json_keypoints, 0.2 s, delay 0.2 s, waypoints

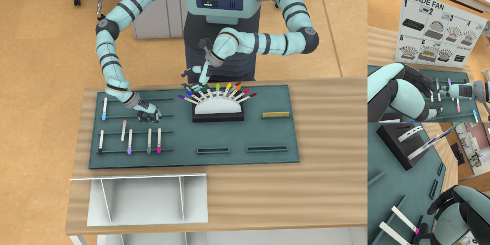R 621 -190 97, 23 6 -97, -5 100 5, 10, tips 14 23 90, 15 54 91, 5 37 61. L 553 -64 283, -5 -88 -46, -81 -23 54, 20, tips 13 -23 104, 20 -56 105, 5 -55 105. Base. Camera 1625 192 1605, -56 -14 -82, -17 98 -6
{"right": {"points": [593.1, -196.8, 213.8, 621.6, -204.9, 96.5, 620.1, -175.0, 97.9], "thumb": [14.3, 22.7, 90.1], "index": [14.7, 53.6, 91.3], "middle": [5.2, 36.8, 61.3]}, "left": {"points": [559.4, 41.7, 338.2, 536.6, -69.1, 293.4, 569.0, -59.7, 271.6], "thumb": [12.7, -22.7, 104.2], "index": [19.6, -55.8, 104.9], "middle": [5.2, -55.3, 105.1]}, "base": [0.0, 0.0, 0.000]}

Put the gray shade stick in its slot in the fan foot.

{"right": {"points": [611.8, -202.4, 182.5, 648.6, -212.4, 67.7, 644.5, -182.3, 67.8], "thumb": [13.8, 23.1, 90.0], "index": [14.3, 54.5, 91.0], "middle": [5.9, 36.8, 62.3]}, "left": {"points": [559.4, 42.5, 338.1, 536.9, -68.2, 293.2, 568.5, -59.1, 271.9], "thumb": [13.0, -23.3, 104.7], "index": [19.6, -55.7, 105.4], "middle": [5.2, -55.9, 105.2]}, "base": [0.3, 0.2, 0.001]}
